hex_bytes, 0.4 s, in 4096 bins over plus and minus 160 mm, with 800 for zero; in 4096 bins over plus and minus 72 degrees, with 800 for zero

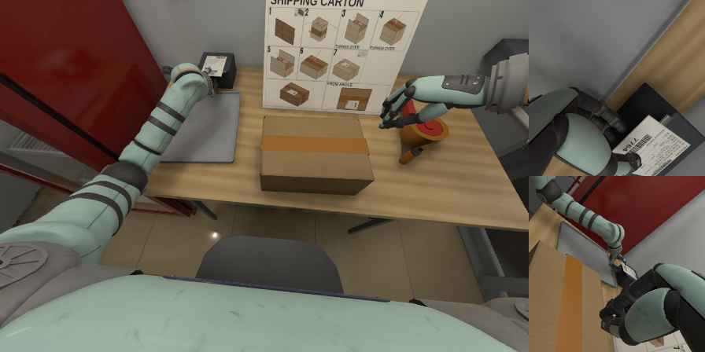R 222 250 229, -22 97 14, -81 -26 52, 0, tips 12 35 103, 19 42 105, 3 40 105. L -193 398 587, 8 0 100, 0 -100 0, 26, tips 13 -20 104, 18 -58 105, 3 -58 105. Base. Camera 473, -1 90 44, 100 1 0

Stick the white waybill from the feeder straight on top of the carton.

800800800800800800FF28008008008008008008008008007FE7FE83F800800800AE3800800800800800800800800800800800800
